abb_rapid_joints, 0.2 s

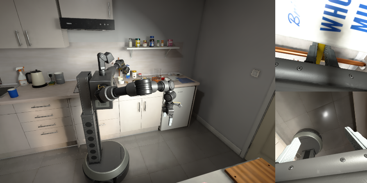R joints 120 40 -127 88 -75 24 134, 564 -386 997, 0 0 -100, 0 -100 0, 110. L joints -54 117 -23 59 -45 -40 -69, 265 1026 1070, -14 99 0, -1 0 -100, 18. Torso joints 696. Base. Camera 202 -1219 1618, 13 91 -40, 99 -14 1
T_ROB_R: MoveAbsJ [120.3,39.5,-126.7,87.8,-74.6,23.5,134.0], vmax, fine, tool0;
T_ROB_R: g_MoveTo 110.0;
T_ROB_L: MoveAbsJ [-54.2,117.2,-22.7,59.5,-45.2,-40.0,-68.8], vmax, fine, tool0;
T_ROB_L: g_MoveTo 17.6;
Set_torso [696.4];
Set_base [0.0,0.0,0.0];

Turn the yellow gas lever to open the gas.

T_ROB_R: MoveAbsJ [120.4,39.9,-126.7,88.0,-74.6,23.4,134.0], vmax, fine, tool0;
T_ROB_L: MoveAbsJ [-48.6,116.4,-23.8,61.3,-45.4,-42.4,-64.2], vmax, fine, tool0;
T_ROB_L: g_MoveTo 0.3;
Set_base [-0.1,0.0,0.0];
